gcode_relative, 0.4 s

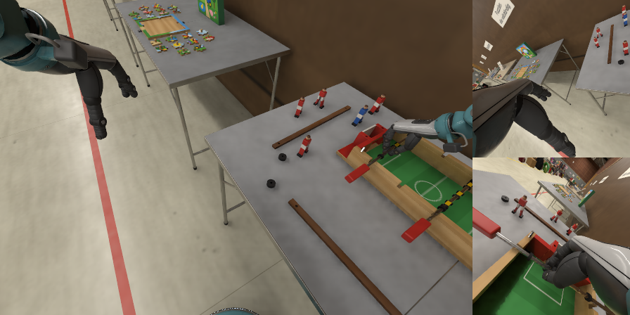R 620 -425 72, -3 4 -100, 84 55 -1, 0, tips 15 40 123, 21 53 126, 4 54 125. L 448 244 319, -3 0 -100, -100 0 3, 96, tips 15 12 123, 21 -106 124, 4 -106 125. Base. Camera 159 6 558, 63 5 -77, 8 -100 0

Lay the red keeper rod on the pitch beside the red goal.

T1 G91 G1 X0.2 Y0.5 Z-8.8
T1 M100 (thumb) 0.5 -0.6 1.2
